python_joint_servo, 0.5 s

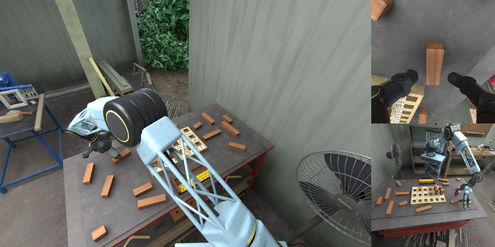R joints -47 52 9 73 -31 62 23, 631 588 89, 25 -24 -94, 69 72 0, 50, tips 0 -38 175, 30 124 157, 0 35 178, -30 122 159. Torso joints 492. Base. Camera 25 202 822, 76 -1 -65, -2 -100 0
arm.servo_j([-0.828, 0.911, 0.155, 1.271, -0.543, 1.074, 0.406])
arm.gripper.move(0.050)
arm.move_thumb(0.000, -0.038, 0.175)
arm.move_index(0.030, 0.124, 0.157)
arm.move_middle(0.000, 0.035, 0.178)
arm.move_ring(-0.030, 0.122, 0.159)
torso.move(0.492)
base.move(0.000, 0.000, 0.000)

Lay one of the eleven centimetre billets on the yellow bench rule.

arm.servo_j([-0.831, 0.931, 0.150, 1.268, -0.546, 1.058, 0.414])
arm.gripper.move(0.033)
arm.move_thumb(0.000, -0.028, 0.176)
arm.move_middle(0.000, 0.026, 0.178)
arm.move_ring(-0.030, 0.125, 0.157)
